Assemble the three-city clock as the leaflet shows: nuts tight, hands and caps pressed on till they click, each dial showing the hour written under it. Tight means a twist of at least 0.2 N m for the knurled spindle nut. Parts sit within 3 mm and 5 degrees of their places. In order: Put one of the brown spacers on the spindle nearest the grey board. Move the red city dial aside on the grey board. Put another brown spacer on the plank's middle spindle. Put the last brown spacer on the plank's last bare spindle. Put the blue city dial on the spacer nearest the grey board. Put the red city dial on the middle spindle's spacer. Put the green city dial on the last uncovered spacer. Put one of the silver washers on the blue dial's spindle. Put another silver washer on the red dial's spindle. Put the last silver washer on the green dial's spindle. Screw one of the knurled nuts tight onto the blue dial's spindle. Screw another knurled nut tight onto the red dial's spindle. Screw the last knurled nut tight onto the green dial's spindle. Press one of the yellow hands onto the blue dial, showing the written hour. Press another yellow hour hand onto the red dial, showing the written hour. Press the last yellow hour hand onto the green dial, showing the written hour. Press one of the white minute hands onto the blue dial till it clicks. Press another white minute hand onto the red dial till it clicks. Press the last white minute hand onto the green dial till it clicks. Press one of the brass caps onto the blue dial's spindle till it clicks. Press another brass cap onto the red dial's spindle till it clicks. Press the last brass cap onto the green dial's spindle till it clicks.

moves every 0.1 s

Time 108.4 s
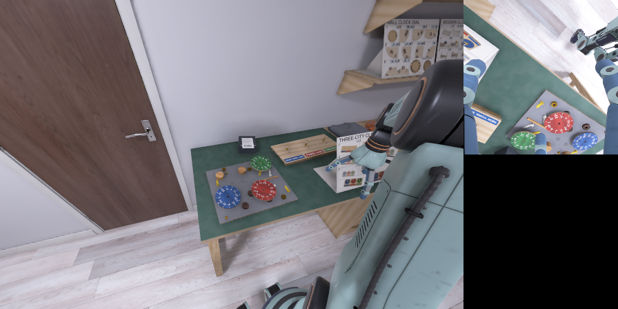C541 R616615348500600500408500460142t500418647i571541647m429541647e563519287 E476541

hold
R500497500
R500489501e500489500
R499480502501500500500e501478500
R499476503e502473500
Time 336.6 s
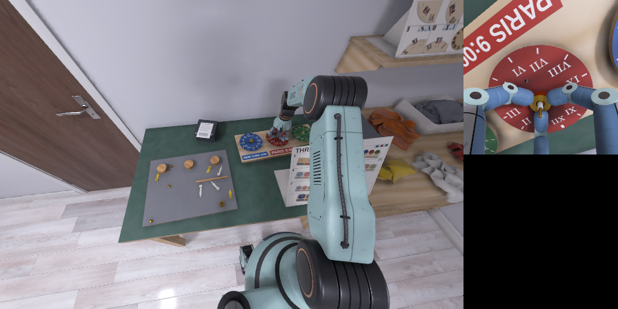C556 R566672397501600500444501583020t500482632i515508632m484510632e558557327 E493556

R501500499500558500500
R501500499500560500500
R501500499500559500500
R501500499500559501500i492497495
R501500499500558501500m507494495
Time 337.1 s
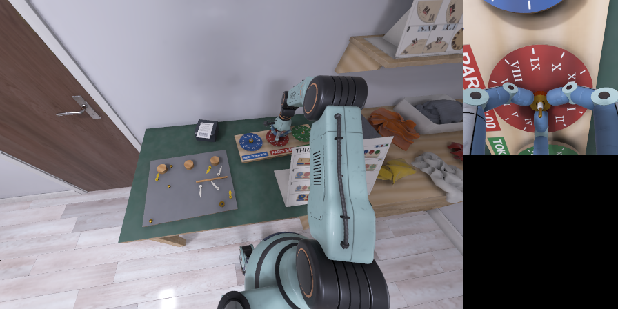C556 R566672397500600500550500586020t500482632i515508632m484509632e559557327 E493556

R501500499499558500500
R501500499499559500500
R501500498500558500500
R500500498500559500500
R500500499500558500500
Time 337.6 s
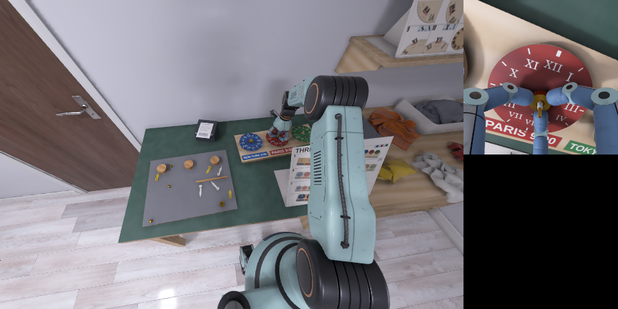C556 R566672397499600500600501493020t500481632i515508632m485509632e559557327 E493556

R500501499500558500500
R500500499500559500500
R500500499499559500500
R500500499499559500500
R500500500500555499500
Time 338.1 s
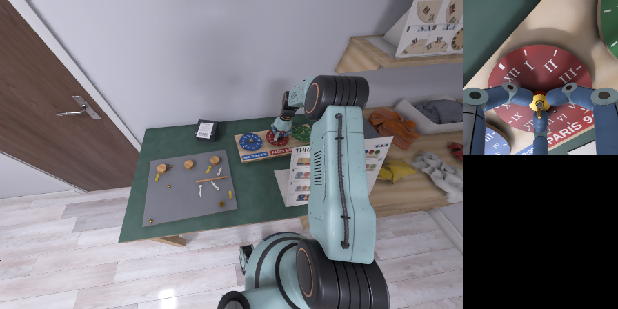C556 R566672397499600500538501408020t500481632i515508632m484509632e559557327 E493556

R500500500500534499500
R500500500500511500500
R500500500500502500500
hold
hold
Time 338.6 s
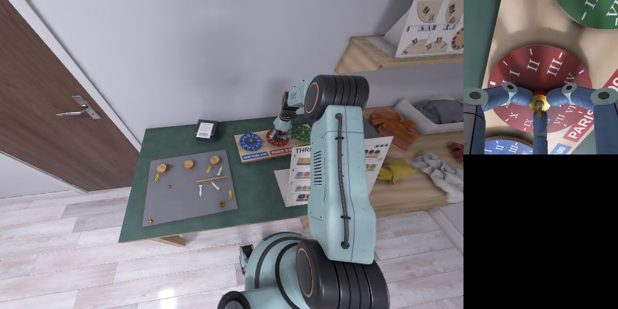C556 R566672397500600501509501400020t500481632i515508632m484508632e559557327 E493556

Rt500503499i495498497m506496497
R500500500500499500500t500501500i498499499m502499499
Rt500499500i501501500m499500500
R500501500500495500500t500497500i503502500m497502500
R500501500500475500500t500496500i503502500
R500500500500454500500
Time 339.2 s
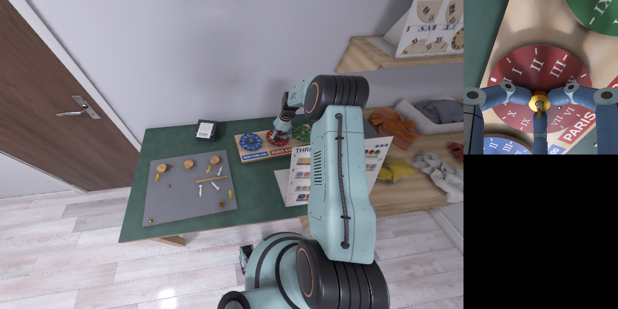C556 R566672397500600501526501403026t500478632i517510632m482510633e559557327 E493556

R500500500500445500500t500499500i503501500m499501500
R500500500500442500500i502501500m499501500
R500500500500442500500
R500500500500443500500
R500500500500443500500
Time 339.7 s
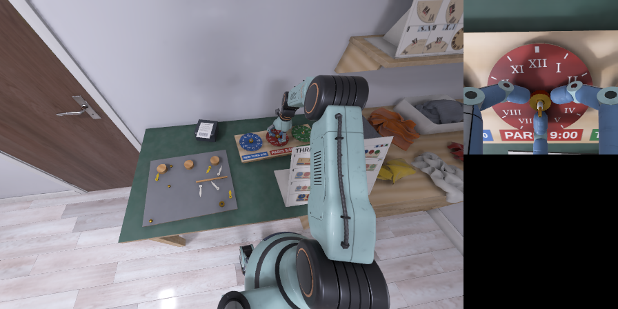C556 R566672397500600500597500477029t500477632i519511632m480511633e559557327 E493556

R500500500500443501500
R500500500500442501500i500501501
R500500500500443500500
R500500500500442500500
R500500500500443500500
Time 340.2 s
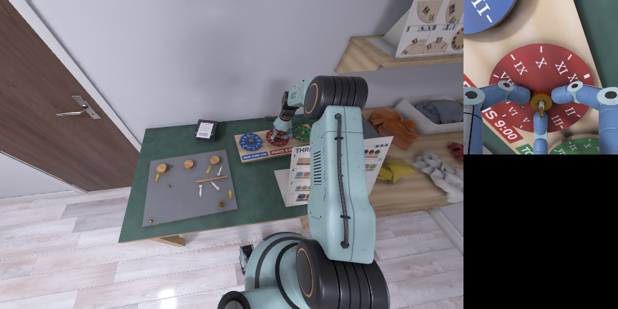C556 R566672397500600499565501576030t500477632i520512633m480511633e559558327 E493556

R500500500500442500500
R500500500500442500500
R500500500500442500500
R500500500500443500500
R500500500500443500500
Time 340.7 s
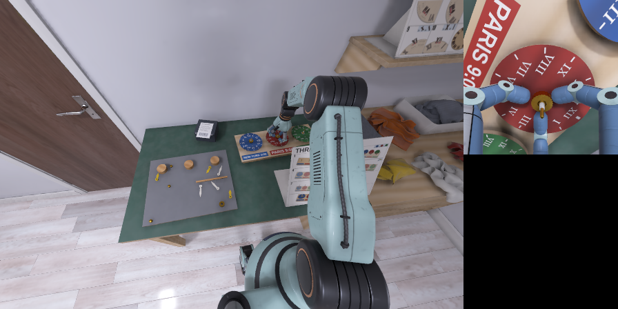C556 R566672397501600499463501593030t500477632i520512633m480511633e558558327 E493556

R500500500500443500500
R499500500500443500500
R499500500500442500500
R500500500500442500500
R501500500500443500500
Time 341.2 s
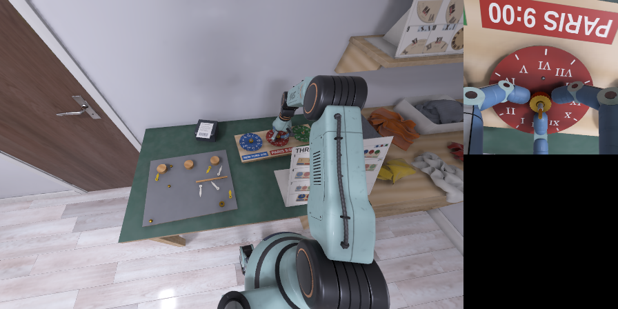C556 R566672397501600500400501510030t500477632i520512633m480511633e558557327 E493556

R500500500500442500500
R500500500500446500500
R500500500500467500500
R500500500500489500500
hold
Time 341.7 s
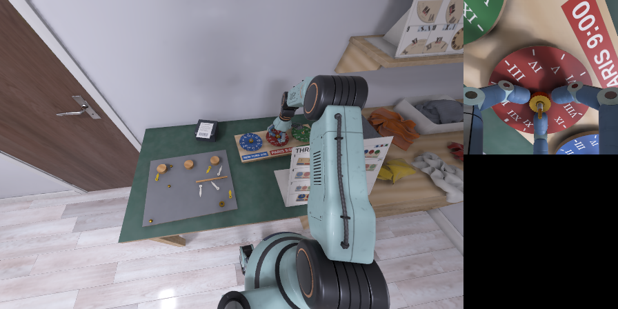C556 R566672397501600500420501440030t500477632i520512633m480511633e558557327 E493556

hold
Rt500505501i495497500m505498500
R500500500500502500500
R500500500500503500500t500505500i495497500m505497500
R500500500500506500500t500499499i495497499m500500499
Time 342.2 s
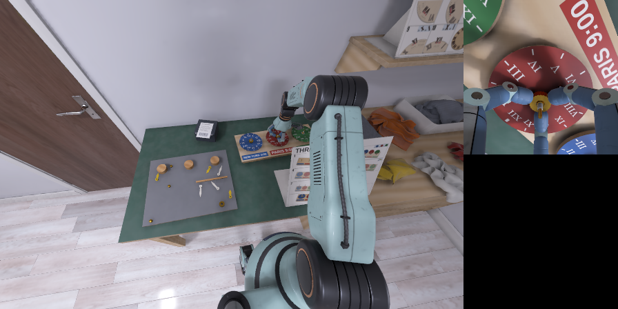C556 R566672397501600500418501443022t500481633i516509634m483510634e558557327 E493556

R500500500500523500500t500503497i495496496m506496496
R500500500500541500500t500511492i485491488m515491488
R500500501500549500500t500517489i479489481m522486481
R501500500500551500500t500518488i476488478m524485478
R501500500500551500500
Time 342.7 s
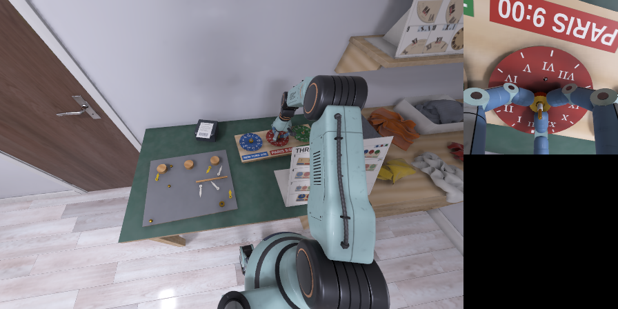C556 R566672397501600500402501519019t500483632i514509632m484510632e558557327 E493556

R501500501500551500500
R501500501500550500500
R501500501500550500500
R501500501500551500500
R501500500500550501500
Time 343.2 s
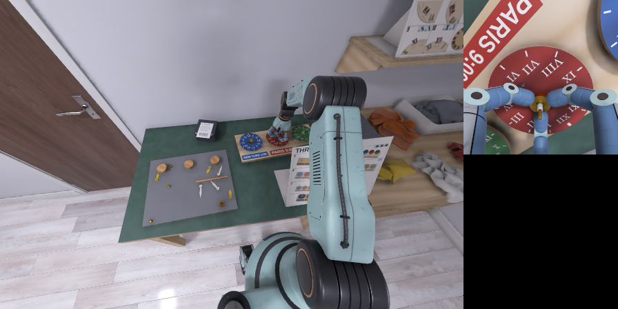C556 R566672397501600499460501591019t500483632i513509632m483510632e558558327 E493556

R502500500500550501500
R502500500500551500500
R501500500500551500500
R501500499500549500500
R501500499500537500500
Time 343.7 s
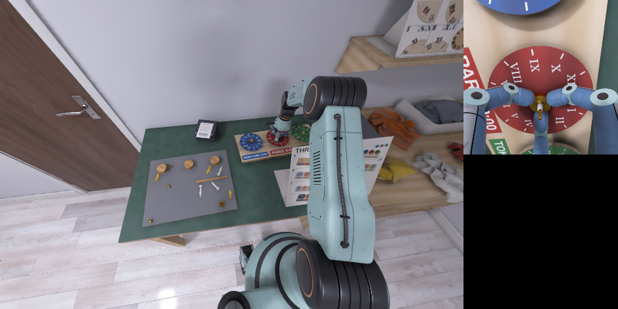C556 R566672397500600499548501588019t500483632i514509632m484510632e558558327 E493556

R501500499500523500500
R501500499500518500500
R500500499500517500500
R500500499500517500500
R500500499500517500500
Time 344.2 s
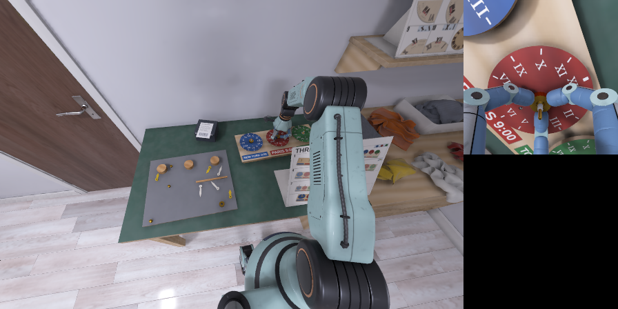C556 R566672397500600499575500566019t500483632i514509632m484510632e558558327 E493556

R500500498500516500500
R500500498500516500500
R500500499500512500500
R500500499500508500500
R499500499500506500500t500517488i474488477m522483477
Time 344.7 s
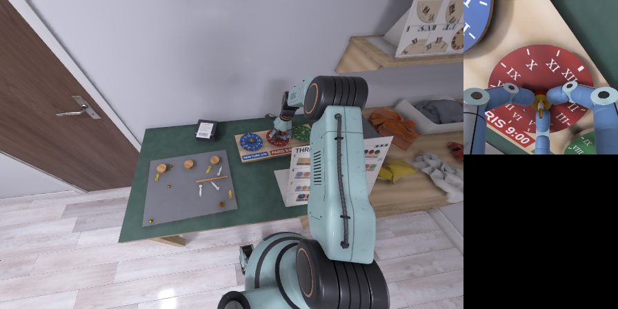C556 R566672397500600500587500548020t500482632i516507633m486511633e559558327 E493556

R499500499500506500500
R499500500500506500500
R499500500500506500500
R499500499500506500500
R499500499500507500500i473490477m521481477
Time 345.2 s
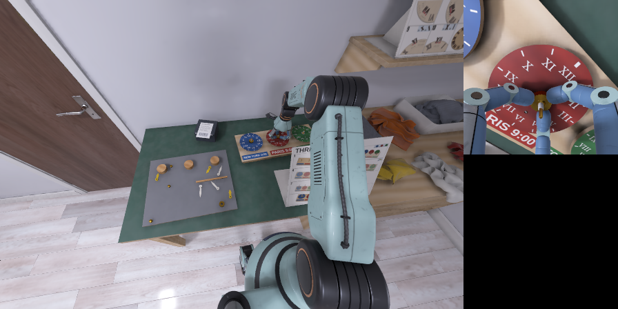C556 R566672397500600500592500539020t500482632i517507633m486512633e559557327 E493556

R499500500499506500500
R499500499499506500500
R499501499500506500500
R499500499500506500500i472492476m520479476
R499500499500506500500
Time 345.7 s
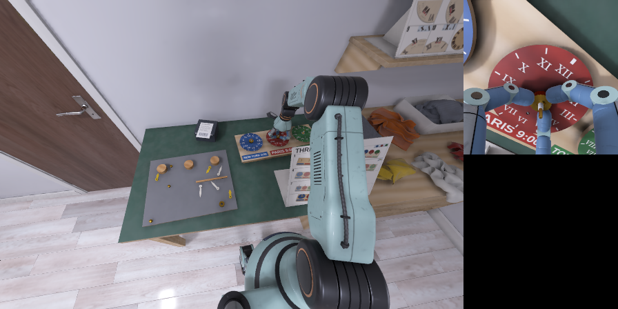C556 R566672397500600500596500529020t500482632i517506633m487513633e559557327 E493556

R499500500500506500500
R499500500500506500500
R499500499500506500500
R499500499500507500500t500516489i471494477m520477476
R499500499500507500500
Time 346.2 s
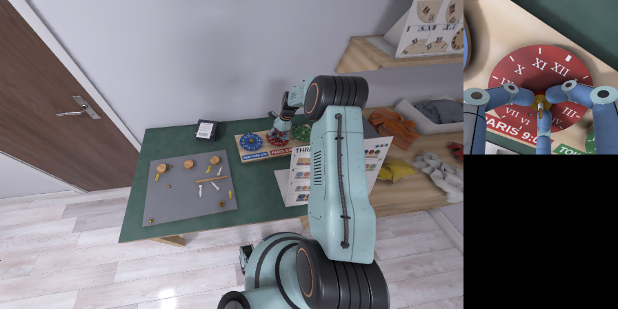C556 R566672397499600500598501519020t500482632i517506633m487513633e559557327 E493556

R499500499500506500500
R499500500500506500500
R499500500500506500500i470495476m519476475
R499500499500506500500
R499501499500506500500
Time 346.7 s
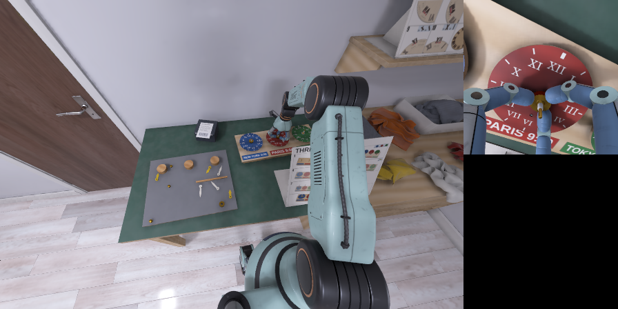C556 R566672397499600500600501509020t500482632i516506632m487513632e559557327 E493556

R499501499500507500500i471496477m519475475
R499500499500511500500
R499501499499515500500
R499501499499517500500i471496477m519475474
R499501500500518500500
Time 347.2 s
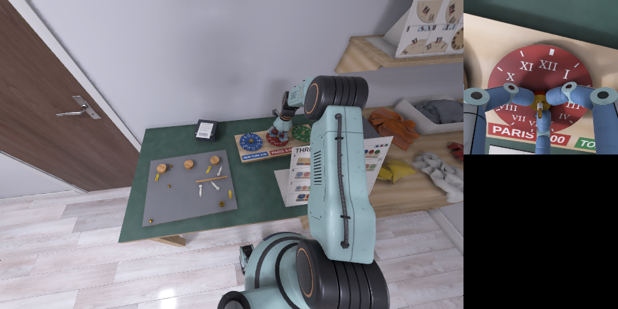C556 R566672397499600500599501485019t500482632i515507632m486512632e559557327 E493556

R500500500500497500500
hold
Ri473495478m519475475
hold
hold
R500500500t500518488i475494479m520476474
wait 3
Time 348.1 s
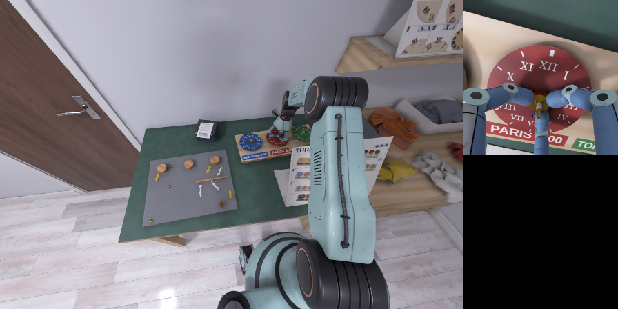C556 R567672397499600500600501492019t500482633i513510632m485511633e559558327 E493556

R499500499500497500500t500515490i478493483m521480476
R499500499500493500500t500507496i490497494m509489492
R499500499500491500500t500499500i501500500m500501500
R499500499500491499500t500497500i503501500m498502500
R499496499t500495500i505502500m496503500
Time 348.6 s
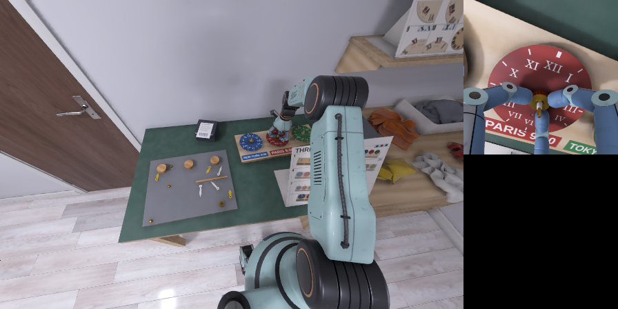C556 R566672397500600500600500505023t500479633i514511632m483512633e559557327 E493556

R499489499500498500500t500495500i507502500m495502500
R495480496500494500500t500497500m497500500
R489475491500488500500t500499500
R476481482500482500500t500501500i501500501
R464491473500478500500m500499499
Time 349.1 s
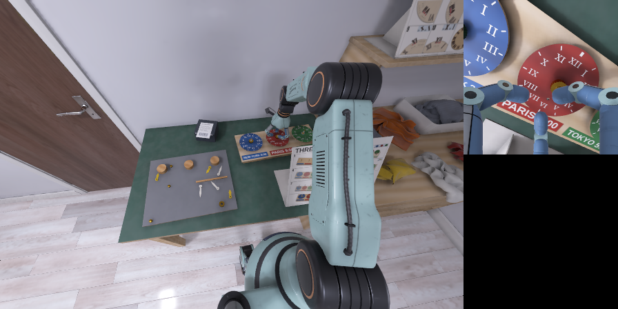C556 R559662391500600500597500526032t500476633i520513633m479512633e555548322 E493556

R459498470499475500500
R458501469499473500500i500499500
R458503469499471501500
R459503469500469501500
R458503469500467500500
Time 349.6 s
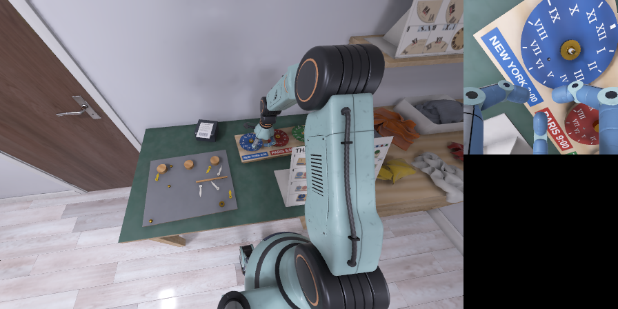C556 R535663374500600500568500573031t500477633i520512633m480511632e544538315 E493556

R458503469500465500500
R459503467499464501500
R461503465499464501500
R465503462500464500500
R469503459500463500500
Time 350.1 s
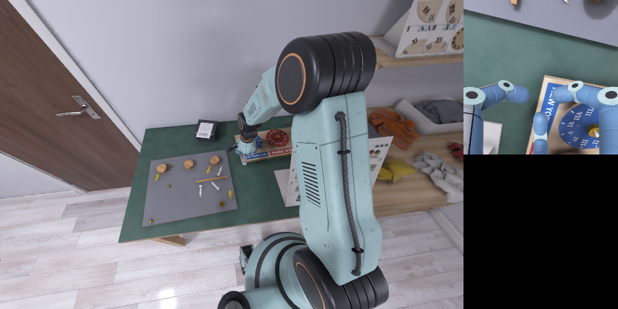C556 R514665354500600500506500600031t500477633i520512633m480511632e532532307 E493556

R472503456499463501500
R475503455499463501500
R477503454500464500500
R477503453500465500500
R477503453499466501500
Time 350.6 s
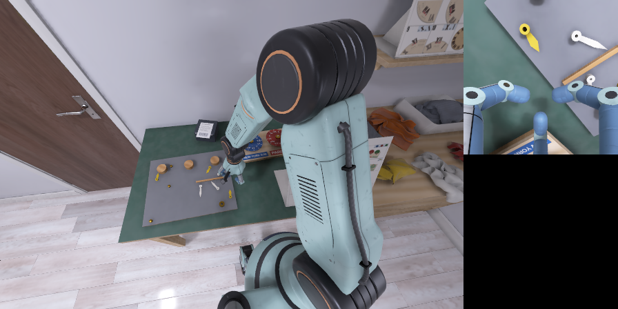C556 R500666329500600500440500580031t500477633i520512633m480511632e523526297 E493556

R477503453499467501500
R477503454500469500500
R477503454500470500500
R480505459499473500500
R485507468499476500500
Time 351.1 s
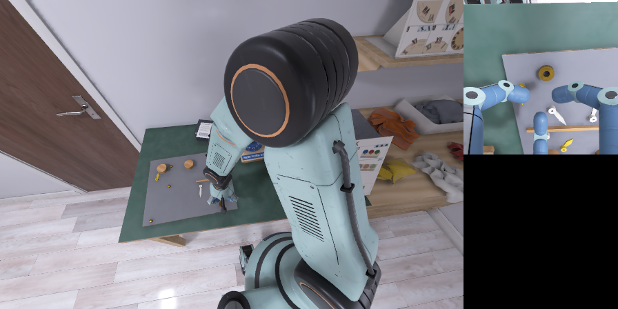C556 R489668305501600500407500536031t500477633i520512633m480511632e514524287 E493556

R491510481499479501500
R497510493499482501500
R499507499500489500500
hold
hold
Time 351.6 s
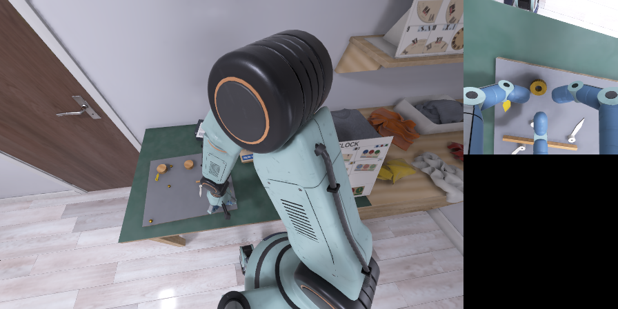C556 R487672302500600500401500514031t500477633i520512633m480511632e509526287 E493556

hold
Rt500501499i499499499m501500500
Rt500501500i499500500
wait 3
R500499500
R500499500500498500500
R501499500500490500500
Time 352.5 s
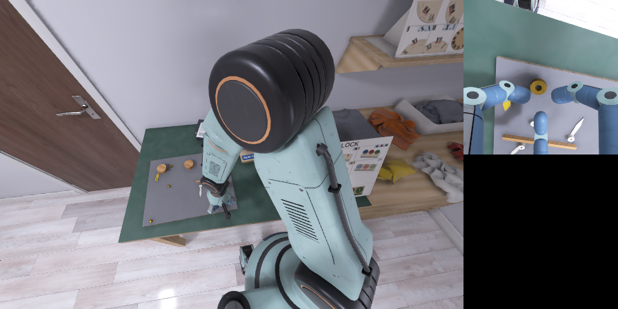C556 R487672302500600500401500511029t500478633i519512633m480511632e510526287 E493556

R501499500500479500500
R500500501500469500500
R500500501499462500500
R501500501499457500500
R501500501500452500500
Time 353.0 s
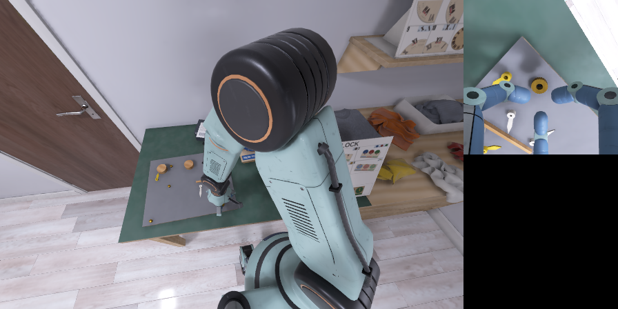C556 R487671302500600500416500446029t500478633i519512633m480511632e510526287 E493556

R501500501500450500500
R500500501500450500500
R500500501500449500500
R500501500500450500500
R500501500500454500500
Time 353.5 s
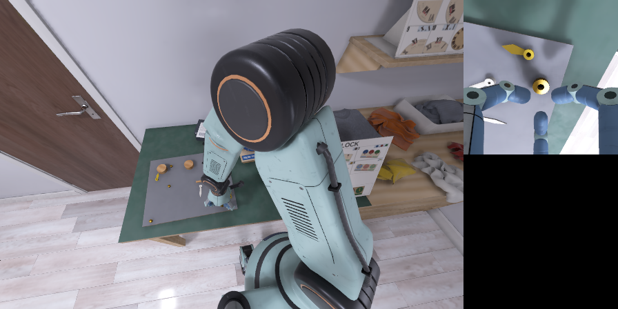C556 R488672302500600500494500400029t500478633i519512633m480511632e510526287 E493556

R500500500500458500500
R500500500500464500500
R500500500500471500500
R500500500500483500500
R500500500500494500500
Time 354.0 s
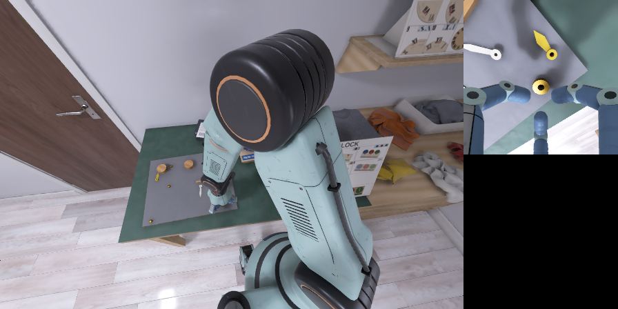C556 R488672302501600500545500411029t500478633i519512633m480511632e510526287 E493556

hold
hold
R500504501500498500500
R500508501500494500500
R500515501500492501500
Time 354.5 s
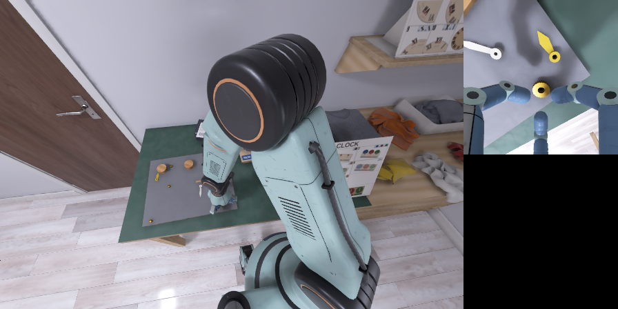C556 R487674303500600500550500413029t500478633i519512633m480511632e509527288 E493556

R501519500500492501500
R501516500500492500500
R500510500500493500500
R500505500
hold
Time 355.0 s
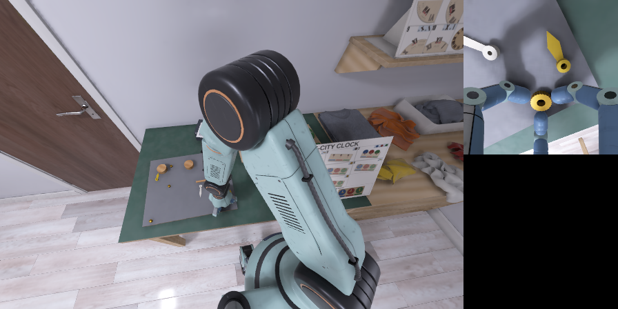C556 R488681303500600500559500420029t500478633i519512633m480511632e505533293 E493556

R500500500500500500500
hold
Rt500505500i496497500m504498501
hold
Rt500504500i495497500m504497500
Rt500504500i495497500m501499500
Rt500500499i498499498m503498498
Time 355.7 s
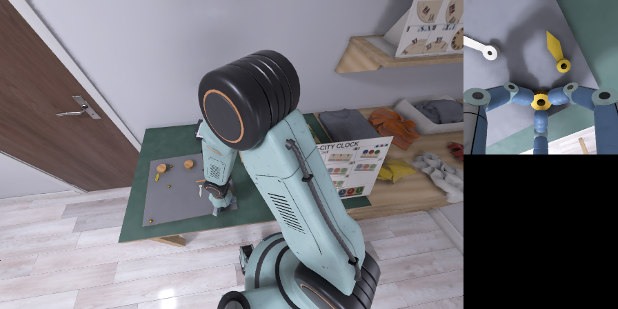C556 R488681303500600500560500420021t500482633i516509634m483510633e505533293 E493556

Rt500501498i497498497m504498497
R500501500m505497497
Rm503498498
hold
Rm503498498
hold
R500500501
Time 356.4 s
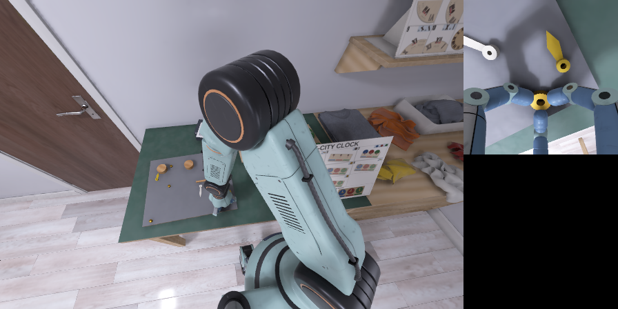C556 R488681303500600500560500420020t500482632i515509632m484509632e505533293 E493556

R500495501
R501489502
R509484507500502500500m503499499
R518481514500504500500
R528484524500506500500
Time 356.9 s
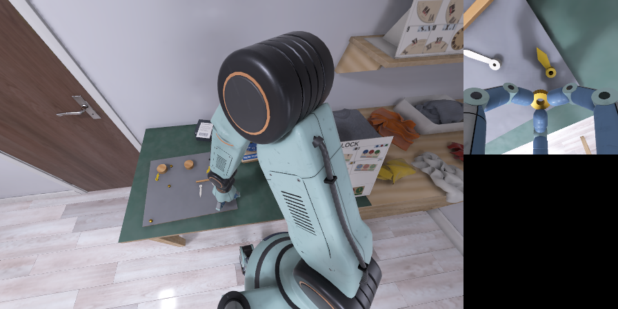C556 R493673308500600500556500417020t500482632i515508632m484509632e512528291 E493556

R536489532500508500500
R539492535500510500500
R540493535500510499500
R540494534501511498500
R540494535502512498500
